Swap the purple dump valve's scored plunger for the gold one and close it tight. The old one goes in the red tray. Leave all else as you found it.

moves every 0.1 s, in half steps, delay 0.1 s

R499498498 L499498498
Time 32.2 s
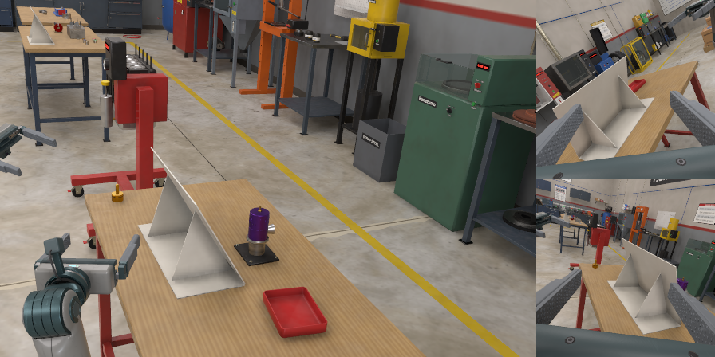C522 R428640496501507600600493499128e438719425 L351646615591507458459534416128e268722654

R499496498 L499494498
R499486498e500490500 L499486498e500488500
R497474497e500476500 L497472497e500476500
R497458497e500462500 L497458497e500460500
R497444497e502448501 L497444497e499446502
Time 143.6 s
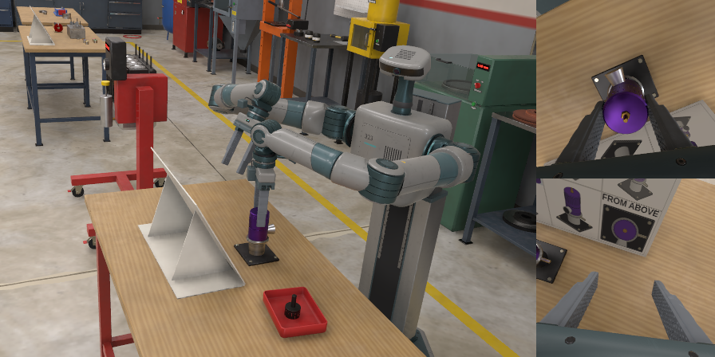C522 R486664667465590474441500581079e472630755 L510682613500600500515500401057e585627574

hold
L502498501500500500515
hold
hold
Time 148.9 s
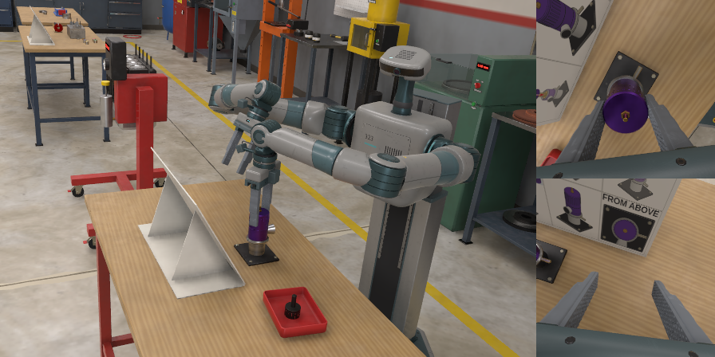C522 R486664667465590474441500581079e472630755 L510682613500600500564500577057e585624574

L501498502500654500500
L501498502500654500500
L501498504500654500500
L503498503500654500500
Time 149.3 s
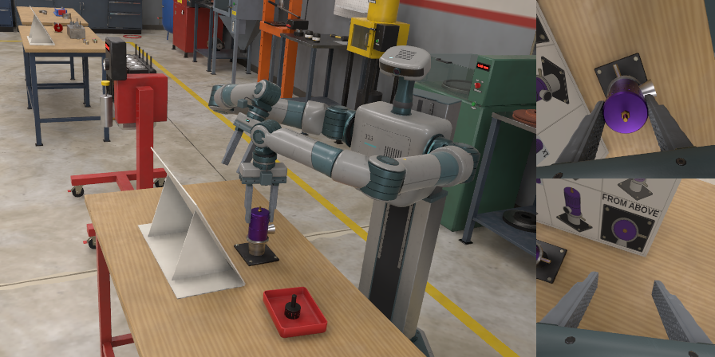C522 R486664667465590474441500581079e472630755 L510683613500600500600500503057e585626574

L503498503500648500500
L503498503500642500500
L503498503500628500500
L503498503500614500500
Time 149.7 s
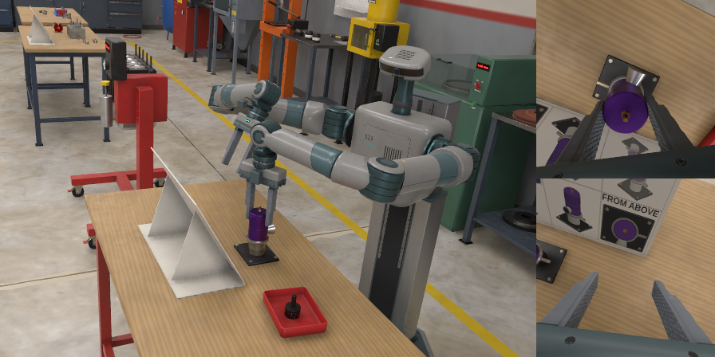C522 R486664667465590474441500581079e472630755 L510683613500600500572500430057e585627574

L503498503500596500500
L503498503500582500500
L503498503500564500500
hold
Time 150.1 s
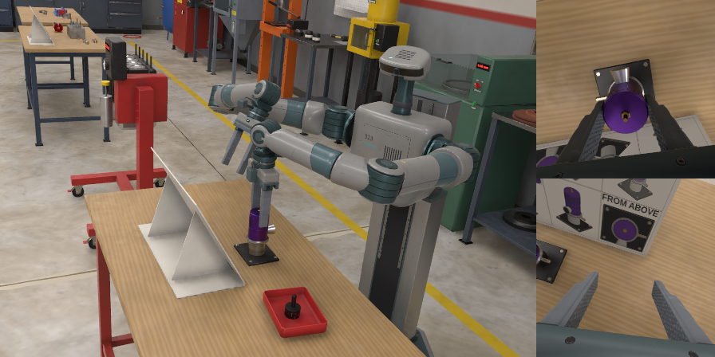C522 R486664667465590474441500581079e472630755 L509683613500600500530500404058e585627574

hold
L502498501
hold
hold
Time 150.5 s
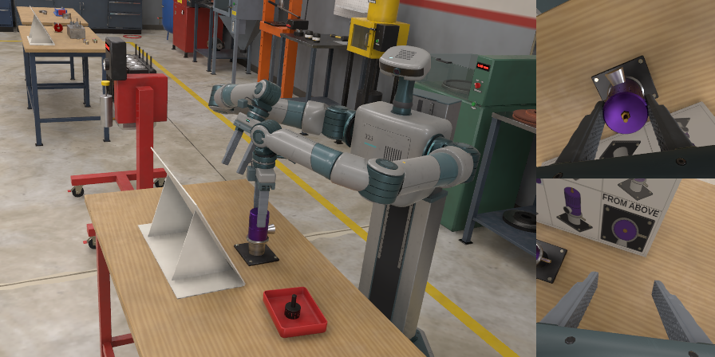C522 R486664667465590474441500581079e472630755 L510683613500600500518500402057e585627574

L502498501500508500523
hold
hold
hold
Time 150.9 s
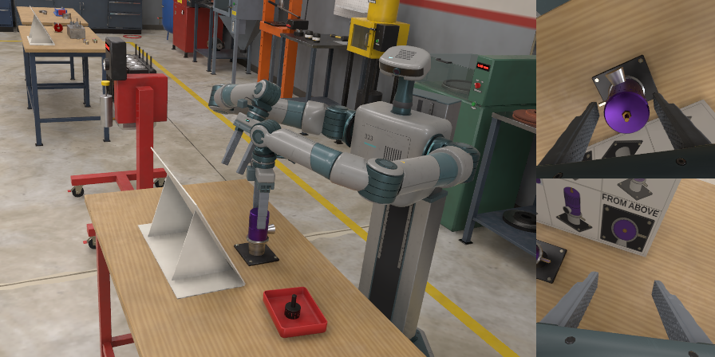C522 R486664667465590474441500581079e472630755 L509683613500600500516500401080e584627574

L504494499
L504472499
L504444499501500502540
L511410495502494506540
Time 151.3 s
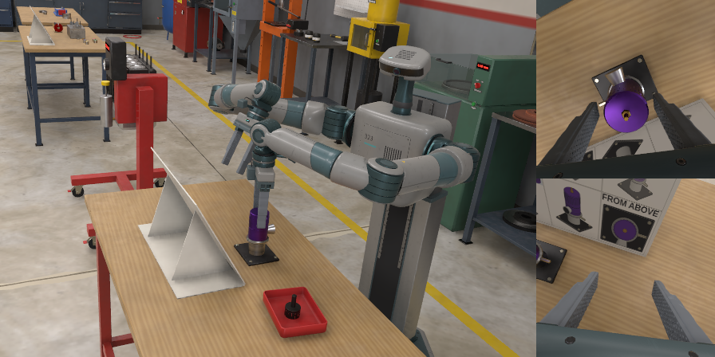C522 R486664667465590474441500581079e472630755 L510680613500600500515500401080e585626575

L521392486501484510540e531426485
L542404465500464521518e575422450
L564430446501444533500e611438421
L580454431501430541500
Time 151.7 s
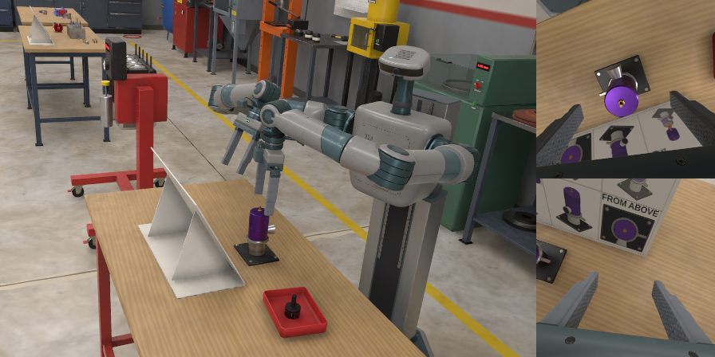C522 R486664667465590474441500581079e472630755 L514665609491600499530502405128e594614569

L589466425502422545500
L590468422503422547500
L590470422505422546500
L590470422504422545500
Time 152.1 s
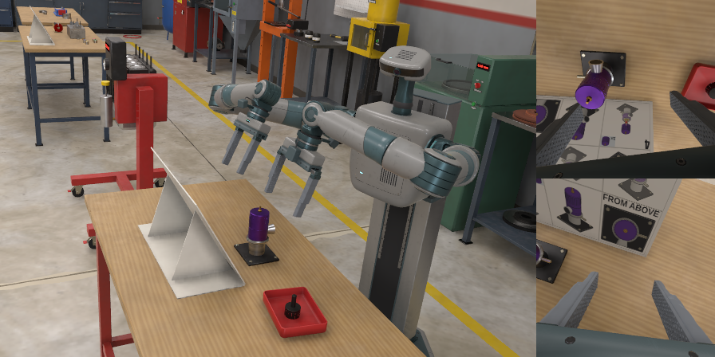C522 R486664667465590474441500581079e472630755 L528660596467594490565515425128e617612554

L586470423504426543500
L575474433502436537500
L560480448502450529500
L539488468501468518500
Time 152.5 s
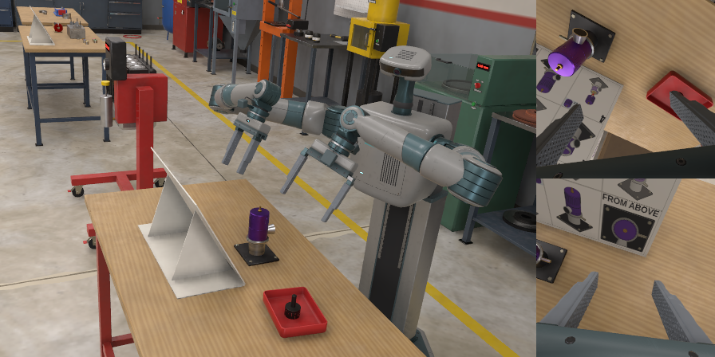C522 R486664667465590474441500581079e472630755 L540656586453586477582532453128e635613547

hold
hold
hold
hold
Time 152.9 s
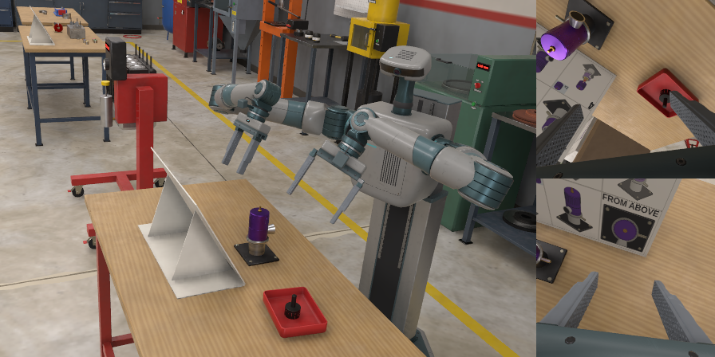C522 R486664667465590474441500581079e472630755 L542655583452584474584536459128e638613547

hold
hold
hold
hold
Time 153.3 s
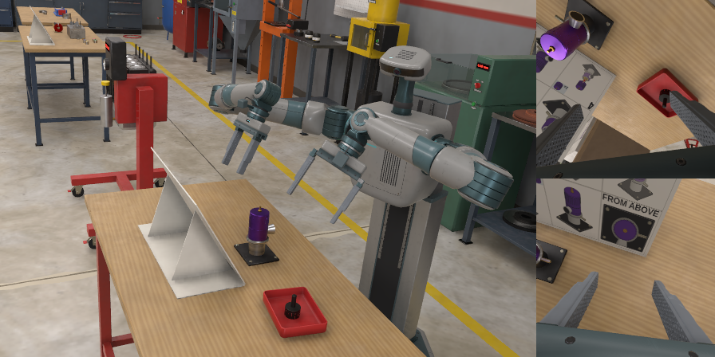C522 R486664667465590474441500581079e472630755 L542655583452584474584536459128e638613547

hold
hold
hold
hold
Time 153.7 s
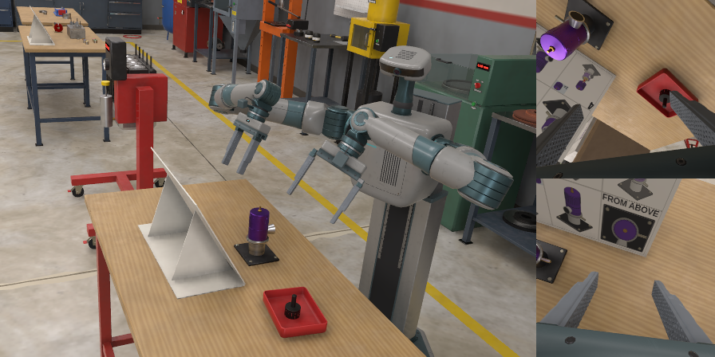C522 R486664667465590474441500581079e472630755 L542655583452584474584536459128e638613547

done
